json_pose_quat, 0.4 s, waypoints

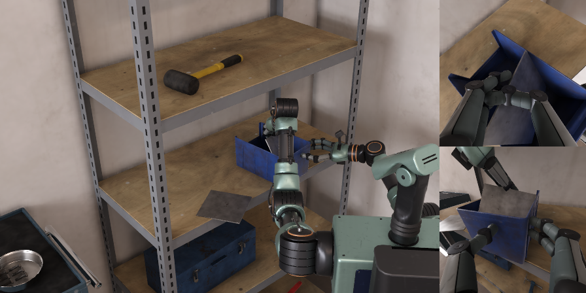R 719 200 101, 26 95 -14, 96 -27 0, 51, tips 0 -34 146, 12 35 146, -12 34 146. L 754 320 136, 60 16 -78, 3 -98 -18, 0, tips 0 -25 105, 12 -10 147, -12 -2 143. Camera -1004 289 1153, 85 11 -52, 11 -99 -3
{"right": {"position": [0.719, 0.200, 0.101], "rotation": [0.397, -0.599, -0.458, -0.523], "gripper": 0.051, "thumb": [0.000, -0.034, 0.146], "index": [0.012, 0.035, 0.146], "middle": [-0.012, 0.034, 0.146]}, "left": {"position": [0.754, 0.320, 0.136], "rotation": [0.092, -0.944, 0.017, -0.316], "gripper": 0.000, "thumb": [0.000, -0.025, 0.105], "index": [0.012, -0.010, 0.147], "middle": [-0.012, -0.002, 0.143]}}

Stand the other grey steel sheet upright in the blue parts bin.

{"right": {"rotation": [0.396, -0.600, -0.457, -0.524], "gripper": 0.050, "thumb": [0.000, -0.033, 0.145], "index": [0.012, 0.034, 0.146]}, "left": {"position": [0.748, 0.313, 0.143], "rotation": [0.101, -0.941, 0.014, -0.324], "thumb": [0.000, -0.027, 0.106], "index": [0.012, -0.008, 0.147], "middle": [-0.012, 0.011, 0.133]}}
